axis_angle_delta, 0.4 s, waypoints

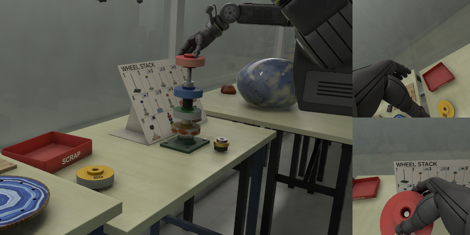R 486 -403 1053, 16 65 -75, 84 -49 -24, 69, tips 12 1 105, 18 80 106, 3 84 105, -11 80 102, -23 76 91. L 566 -52 1225, 0 0 -100, -100 0 0, 81, tips 13 10 103, 18 -89 104, 3 -90 105, -11 -90 102, -24 -88 86. Base. Camera 112 876 1207, 29 -92 -27, -95 -31 5

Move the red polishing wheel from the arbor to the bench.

right position: -0.1 0.0 4.0; rotation: 0.06 0.06 1.00 1.0; gripper: 5.4; thumb: 0.2 3.0 -0.2; index: 0.0 -1.5 0.1; middle: 0.0 -1.1 0.0; ring: 0.1 -0.5 0.0; little: -0.1 0.3 -0.1
left position: 0.0 0.0 0.0; rotation: 0.56 0.83 0.02 0.1
base: 0.0 0.0 0.0
